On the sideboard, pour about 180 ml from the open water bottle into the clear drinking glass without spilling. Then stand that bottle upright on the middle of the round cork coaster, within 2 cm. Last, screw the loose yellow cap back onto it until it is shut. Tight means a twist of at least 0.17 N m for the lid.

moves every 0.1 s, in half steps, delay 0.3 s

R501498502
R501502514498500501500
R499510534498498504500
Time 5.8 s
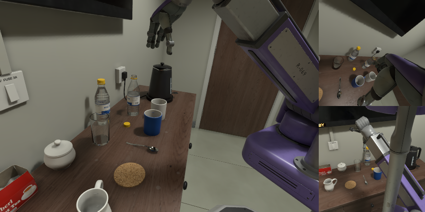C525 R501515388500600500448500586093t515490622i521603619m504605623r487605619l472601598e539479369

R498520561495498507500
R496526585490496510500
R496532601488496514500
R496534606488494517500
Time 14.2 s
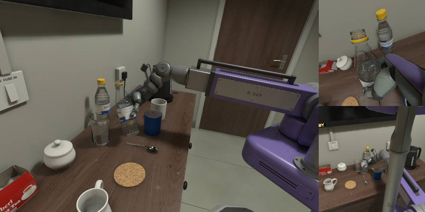C525 R475580395481555419426547549052t515513622i521579623m504581623r487578620l472575608e532543416

R500520430476488476500
R500530446479490481500
R499532467484492487500
R502522486
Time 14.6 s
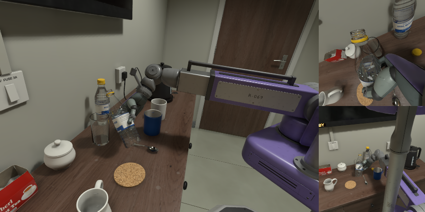C525 R475582380497541409434568532052t515513622i521580623m504581623r487578620l472575608e523545412

hold
hold
hold
hold
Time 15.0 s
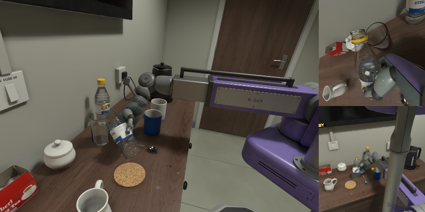C525 R475588373504532406438575523052t515513622i521580623m504581623r487578620l472575608e518551409

hold
hold
R506502498494500489500
R511506494485500478500
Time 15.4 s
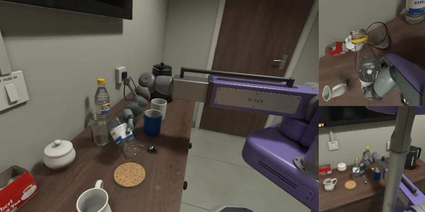C525 R475588373504533406438575523052t515513622i521580623m504581623r487578620l472575608e518552409

R512504493483500475500
R512496493483500475500
R511486494484498477500
R509480495484498477500
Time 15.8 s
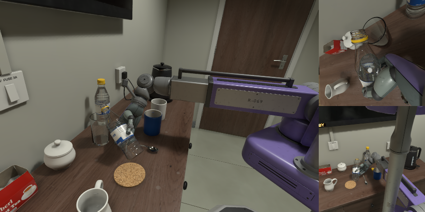C525 R476589372507526404446582518052t515513622i521580623m504581623r487578620l472575608e516553410

R507476497485500478500
R505476496485500481500
R503476497486500483500
R503478497489498483500
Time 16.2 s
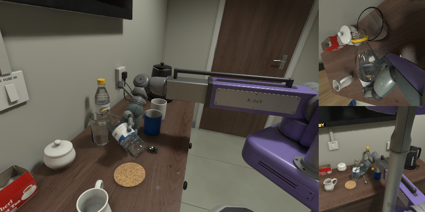C525 R478586371511513401460591508052t515513622i521580623m504581623r487578620l472575608e512554412

R504480499492498486500t501516497i500488499m500491499l500498500
R504484499491500489500
R503486500492500491500
R503488500494500492500
